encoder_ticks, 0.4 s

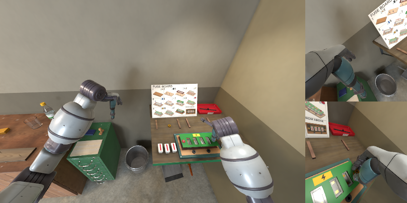R joints 18 28 -5 123 -2 -105 56, 566 -374 77, 0 0 -100, 66 -75 0, 12, tips 17 43 152, 34 71 154, 9 79 155. L joints 37 37 -12 119 33 -96 26, 650 300 209, 0 0 -100, -100 0 0, 119, tips 21 13 152, 30 -130 154, 6 -130 154. Torso joints 550. Base. Camera 141 9 683, 79 6 -61, 8 -100 0
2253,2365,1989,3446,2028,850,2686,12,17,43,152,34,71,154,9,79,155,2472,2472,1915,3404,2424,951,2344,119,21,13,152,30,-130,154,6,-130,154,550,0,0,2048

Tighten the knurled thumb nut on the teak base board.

2270,2352,1975,3438,1987,806,2721,0,27,70,142,31,60,150,8,63,148,2471,2473,1916,3405,2425,951,2344,119,21,13,152,30,-130,154,6,-130,154,550,0,0,2048
